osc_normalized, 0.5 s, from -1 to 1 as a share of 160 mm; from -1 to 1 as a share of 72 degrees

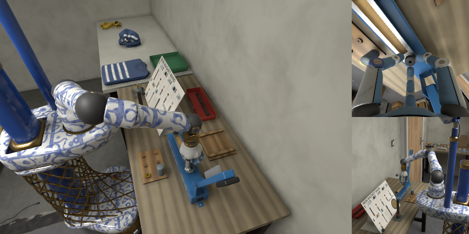R 489 -309 870, 1 0 -100, 42 -91 1, 31, tips 0 -24 147, 20 12 146, -20 12 147. Base. Camera 294 -781 1642, 20 70 -69, 95 -30 -2

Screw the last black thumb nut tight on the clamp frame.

[-0.006, -0.001, -0.003, -0.004, 0.005, 0.781, 0.55, 0.000, 0.000, 0.000, 0.000, 0.000, 0.000, -0.008, 0.001, 0.000, 0.000, 0.000, 0.000]
